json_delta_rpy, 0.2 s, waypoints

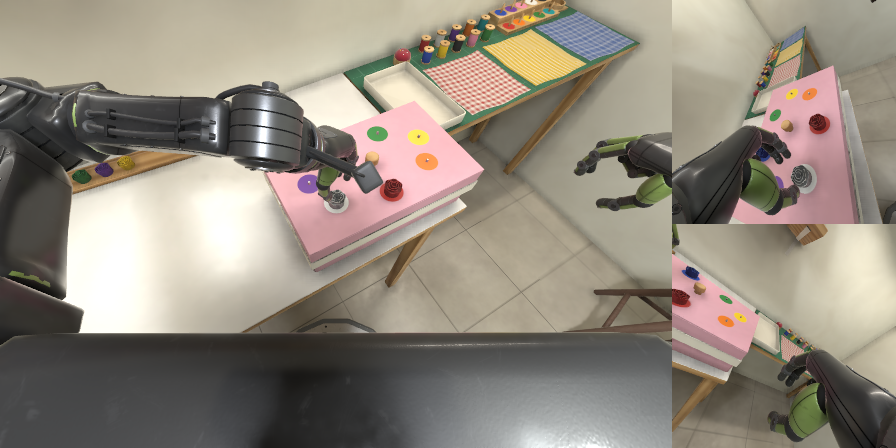R 342 -419 218, 26 1 -96, 93 25 26, 43, tips 15 18 124, 24 76 125, 6 76 125, -10 40 66, -21 39 59. L 369 -1 188, 1 0 -100, -87 49 -1, 38, tips 15 -21 124, 24 -73 125, 6 -73 125, -10 -41 66, -21 -39 60. Base. Head 0 62. Camera 85 -2 569, 47 0 -88, 0 -100 0

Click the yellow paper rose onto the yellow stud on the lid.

{"right": {"position": {"x": -0.1, "y": -0.1, "z": 0.0}, "rotation": {"roll": -0.1, "pitch": 0.0, "yaw": 0.0}, "thumb": {"thumb_x": 0.0, "thumb_y": -0.2, "thumb_z": 0.0}, "index": {"index_x": 0.0, "index_y": 0.1, "index_z": 0.0}, "middle": {"middle_x": -0.1, "middle_y": -0.9, "middle_z": -0.1}, "ring": {"ring_x": 0.0, "ring_y": 0.0, "ring_z": 0.1}, "little": {"little_x": 0.3, "little_y": 0.0, "little_z": 0.1}}, "left": {"position": {"x": 8.6, "y": 24.6, "z": 13.4}, "rotation": {"roll": -0.1, "pitch": 0.2, "yaw": -0.9}, "thumb": {"thumb_x": -0.1, "thumb_y": -0.2, "thumb_z": 0.0}, "index": {"index_x": 0.1, "index_y": -0.5, "index_z": 0.0}, "middle": {"middle_x": 0.0, "middle_y": 0.1, "middle_z": 0.0}, "ring": {"ring_x": 0.0, "ring_y": 0.0, "ring_z": -0.5}, "little": {"little_x": -0.8, "little_y": -0.9, "little_z": -0.8}}, "base": {"forward": -0.4, "left": 0.6, "turn_left": 0.0}}
